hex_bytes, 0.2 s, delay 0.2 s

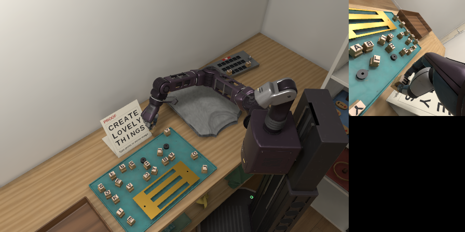R -96 1136 899, -1 100 0, -59 0 -81, 7, tips 13 25 104, 13 51 105, 6 38 54, -8 35 48, -19 35 44. Base. Camera 1246, 0 76 65, 100 -1 0

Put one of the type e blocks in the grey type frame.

79F5447FD7FD801904FFF800800800800800800800800800800800800800800800800800800
